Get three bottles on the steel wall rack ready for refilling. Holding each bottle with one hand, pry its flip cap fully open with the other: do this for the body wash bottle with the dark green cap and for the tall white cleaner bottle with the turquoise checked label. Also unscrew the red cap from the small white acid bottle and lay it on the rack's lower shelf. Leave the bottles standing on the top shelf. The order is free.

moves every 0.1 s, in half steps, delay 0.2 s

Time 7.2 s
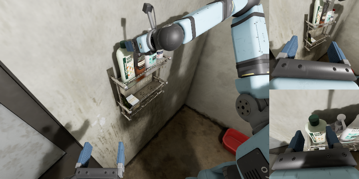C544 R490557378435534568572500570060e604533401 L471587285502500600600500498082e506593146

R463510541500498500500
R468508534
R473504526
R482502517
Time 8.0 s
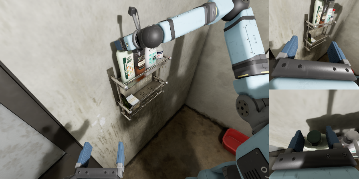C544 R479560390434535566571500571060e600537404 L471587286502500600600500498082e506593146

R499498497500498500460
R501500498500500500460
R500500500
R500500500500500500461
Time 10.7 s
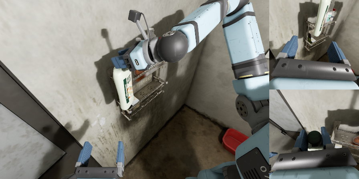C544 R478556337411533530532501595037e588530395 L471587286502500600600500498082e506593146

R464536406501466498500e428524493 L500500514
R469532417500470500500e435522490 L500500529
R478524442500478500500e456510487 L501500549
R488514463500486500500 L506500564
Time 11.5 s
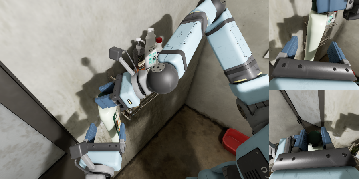C544 R468566311406534502503500600037e569534390 L472587307503500600600500497082e502593163

L502500530e498490528
L500500514e500492514
R502496497
hold
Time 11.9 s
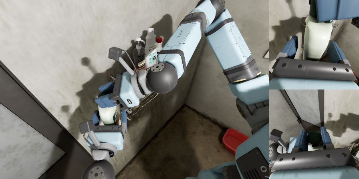C544 R468566312406534502503500600037e569534390 L471587313502500600600500498082e501592171

L500498500500500500460
L502498501500500500460
L502500501500500500460
L501500498500500500460
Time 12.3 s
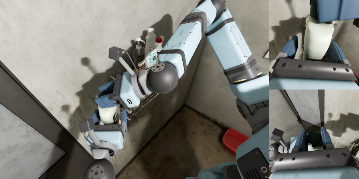C544 R468566312406534502503500600037e569534390 L472587313502500600600500498054e501592172

L504498498500500500460
L503498499500500500490
L503500499500500500490
L502500501500500500490
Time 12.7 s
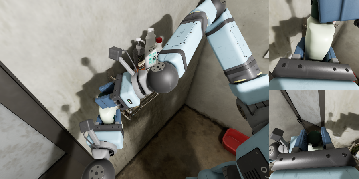C544 R468566311406535502502500600037e569534390 L471587313502500600600500498043e501592171

hold
hold
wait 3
R500500500502500501510
hold
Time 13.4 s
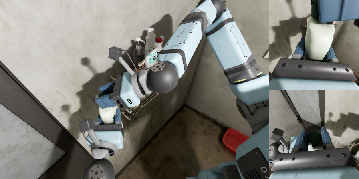C544 R468566311406535502502500600037e569534390 L471587313502500600600500498043e501592172

hold
L501498498499500502500
R510500499
R530500498
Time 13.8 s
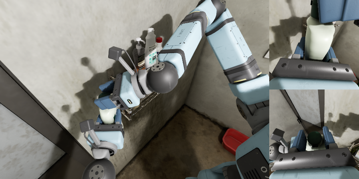C544 R468566311406534502502500600047e569534390 L471588313502500600600500498043e501592171

R546502499500500500460
R553506499500500500460
R543512500500500500460e514508514
R523524498500500500468
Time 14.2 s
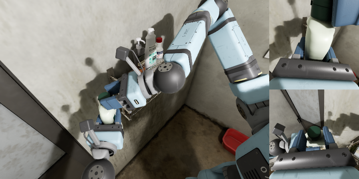C544 R477567311406534502502500600032e574533393 L471587313502500600600500498043e501592171

R504528501
R496526499
R491518499
R486506500
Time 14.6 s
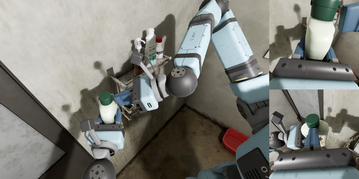C544 R479572311406534502502500600000e573535394 L471588313502500600600500498043e501591171

R486498500
R490492501
R493486500
R496480499
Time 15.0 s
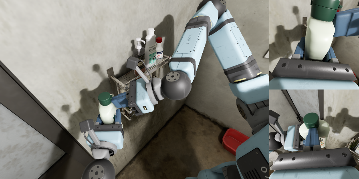C544 R477573311406534502502500600000e572535393 L471587313502500600600499498043e501591171

R497478501
R497476501e503500502
R497474501
R497474501
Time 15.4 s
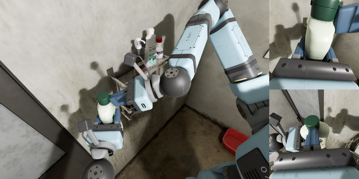C544 R476570311406535502502499600000e572534393 L471586313502500600600498498044e501591171

hold
R500496500
hold
hold
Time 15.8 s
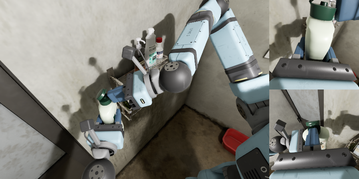C544 R476566311406534502502500600000e573534393 L471588313502500600600500498043e501592171

hold
R500498500498500492500
R500494500499500483500
R498490499501500477500
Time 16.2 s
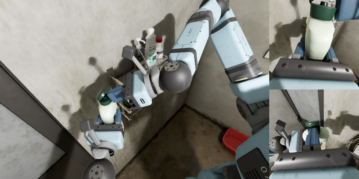C544 R475566312408538502502500600000e574533392 L471587313502500600600500498043e501592171

R498488499500500471500e499488487
R497488498498500467500e484502494
R493488500499500466500e472512496
R487490501499500468500e472508491
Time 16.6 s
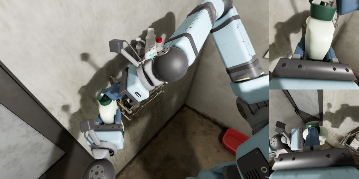C544 R475563311419558502502500600000e573532390 L472587313502500600600500498043e501592171

R478490500499500476500
R465490498500500486500
R453490498
R450496500e462514489
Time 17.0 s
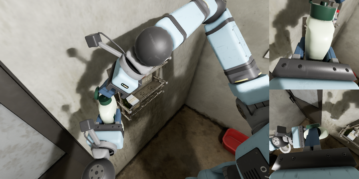C544 R468561311429571502502500600000e567532387 L471587313502500600600500498043e501592171

R453502502500500500500e456526497
R463508505e466522497
R474506502
R488500499
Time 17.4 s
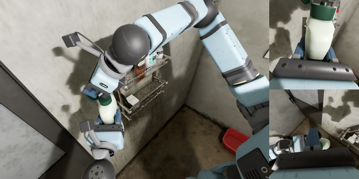C544 R459562312430571502502500600000e559536385 L471588313502500600600499498043e501591171

R501494498501500503540 L508494498
R516492498500500507540
R526490500500500514540
R535494502500500522540
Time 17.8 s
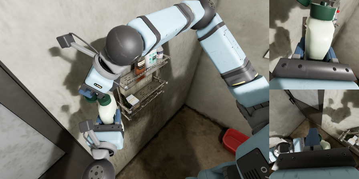C544 R460561311427568502502500600012e559536385 L472587313502500600600500498043e501591171

R536500500501500527535
R527508499501502532500
R518514498501500534500e514512522
R511516498501500532500e506516521
